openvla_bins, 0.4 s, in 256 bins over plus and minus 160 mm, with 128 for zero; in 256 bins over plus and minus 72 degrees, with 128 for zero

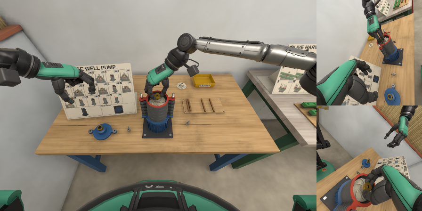R -3 -44 508, 0 62 79, -98 18 -13, 19, tips 17 29 124, 24 63 125, 6 64 125, -10 42 56, -22 41 51. L -271 -37 420, 0 63 78, -70 55 -45, 56, tips 15 -11 124, 24 -82 125, 6 -82 126, -10 -40 66, -21 -39 59. Base. Head 0 49. Camera 624, 0 -63 -78

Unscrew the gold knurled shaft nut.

128 128 128 128 71 57 10 128 128 128 128 128 128 128 128 128 128 128 128 128 128 128 128 128 128 128 128 128 152 128 128 128 128 128 128 128 128 128 128 128 128 128 128 128 128 128 128 128 128
